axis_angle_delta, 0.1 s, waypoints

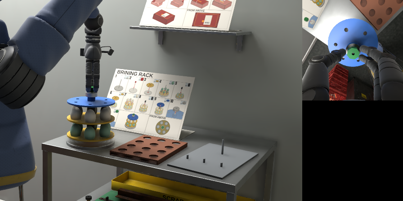R 547 230 1042, -1 -1 -100, -43 -90 1, 38, tips 0 -31 176, 15 30 178, -15 30 178. Base. Camera -305 -1405 1358, 56 80 -20, 82 -57 4

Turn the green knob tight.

position: 0.0 0.1 0.0; rotation: 0.02 -0.01 1.00 26.0; gripper: 3.9; thumb: 0.0 -0.1 0.1; index: 0.0 0.0 0.0; middle: 0.0 0.1 0.0
base: 0.0 0.1 0.0
